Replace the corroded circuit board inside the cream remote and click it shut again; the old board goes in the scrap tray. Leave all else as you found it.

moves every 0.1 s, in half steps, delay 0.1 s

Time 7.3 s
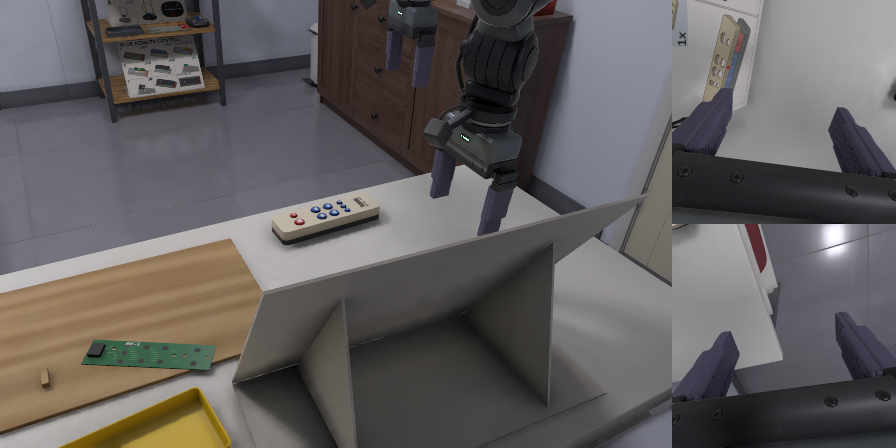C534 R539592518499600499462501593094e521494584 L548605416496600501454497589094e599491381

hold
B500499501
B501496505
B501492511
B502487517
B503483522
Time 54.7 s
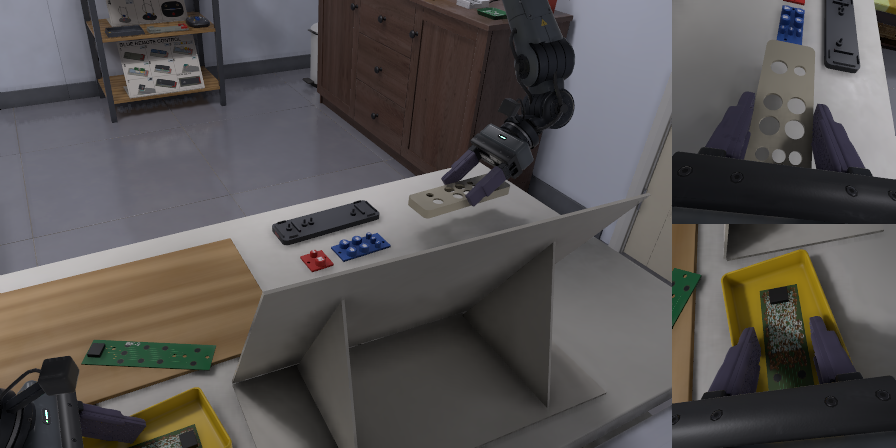C534 R454636345567567531542500409049e399523373 L559626467428557461452500588056e570519528

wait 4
R500482500
R500462500
R498454500500502502500
R497456508499504506500
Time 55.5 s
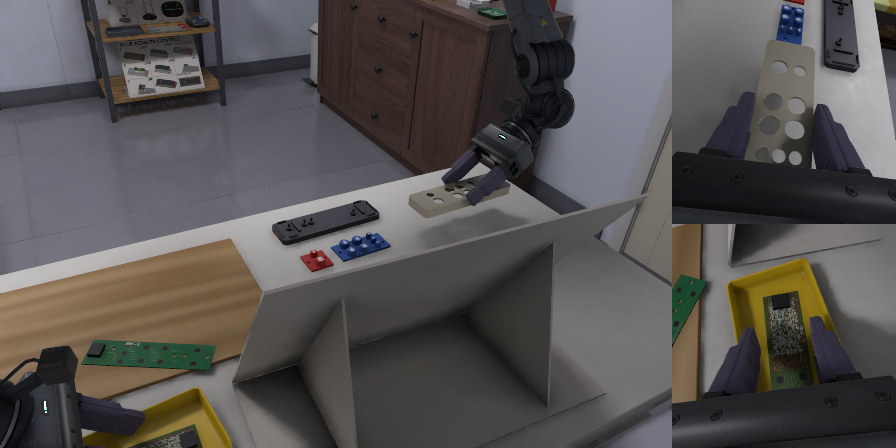C534 R454631345567567531542500409049e394516371 L559626467428557461452500588056e570519528

R490468525498508516500
R484480538497512524500
R479492545494514527500
R479500547494514529509
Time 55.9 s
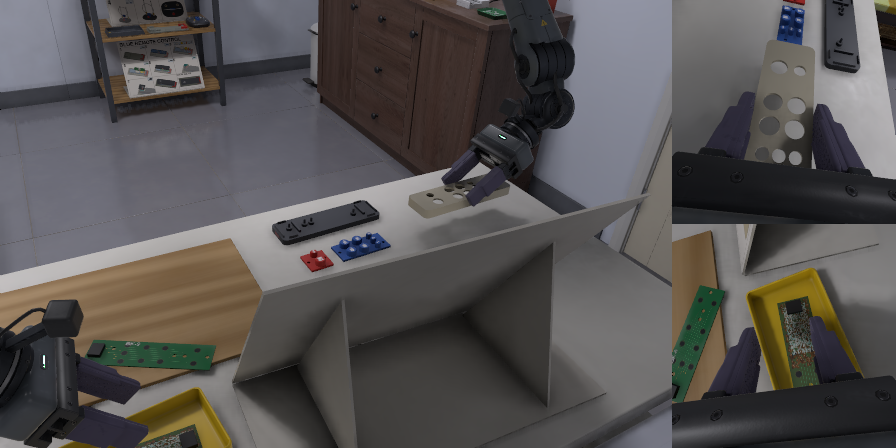C534 R452625350561575525536502407049e387505369 L559626467428557461452500588056e570519528

R479504545496514530500
R479508545495514532500
R479508545493514531500
R479508545494514529500
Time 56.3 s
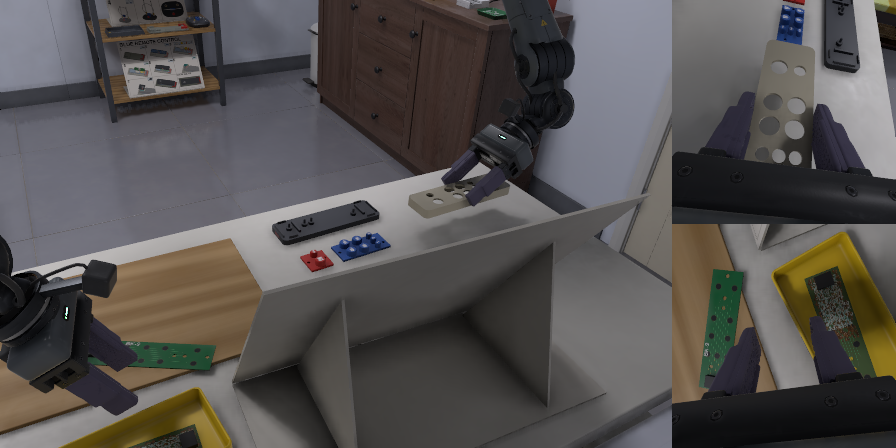C534 R446626361542590514523505403050e381498370 L559626467428557461452500588056e570519528

R477508545494514529500
R477506547494514529500
R479506547494516529500
R479506547496516530500
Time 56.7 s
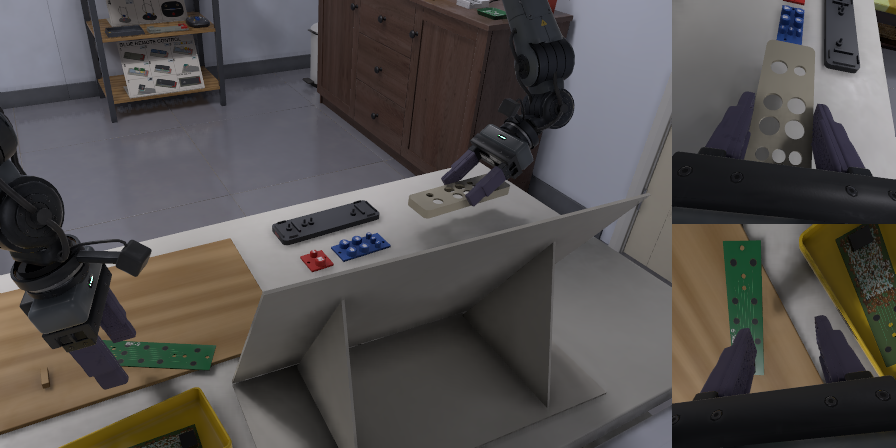C534 R441627372522597506511503401058e382499369 L559626467428557461452500588056e570519528

R477506547495514532500e532516488
R480506544494518529500
R488502525497534518500
R495500509499554506500
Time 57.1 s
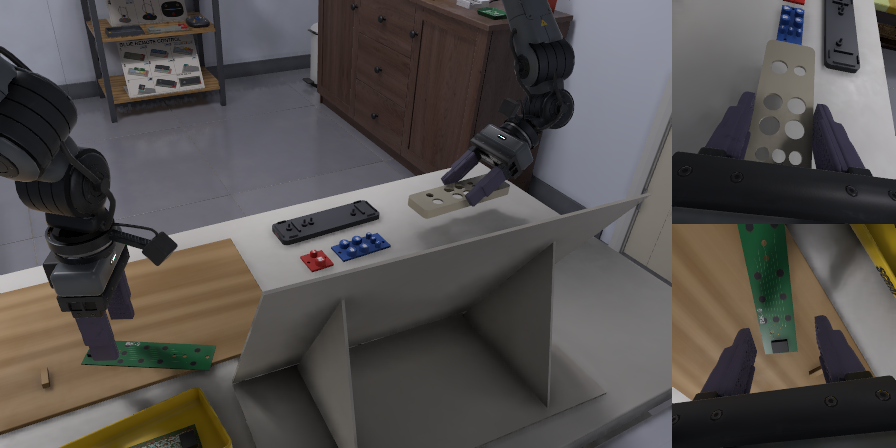C534 R437628381502600500499500400058e387502368 L559626467428557461452500588056e570519528

R498500500500574500500
R500500500500590500500
R502500500500598500500
R502500500500600500500
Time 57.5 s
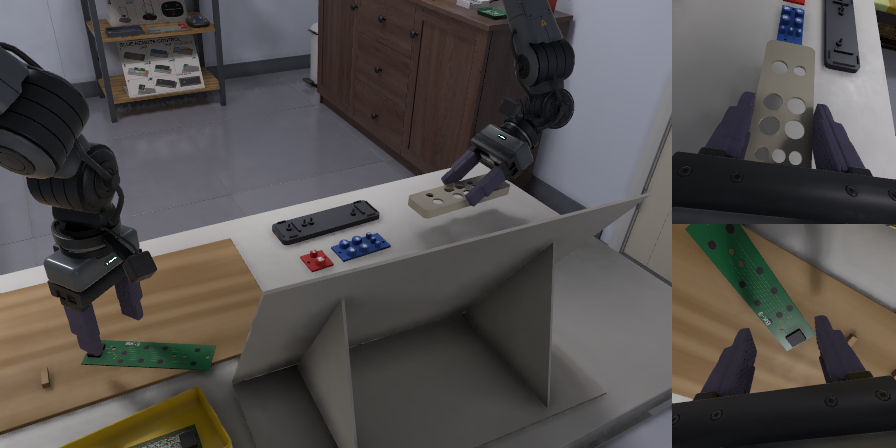C534 R436628382500600500447500415058e387503368 L559626467428557461452500588056e570519528

R498502500500600500500
R500500500500600500500
R502500500500600500500
R500500500500600500500e500500500
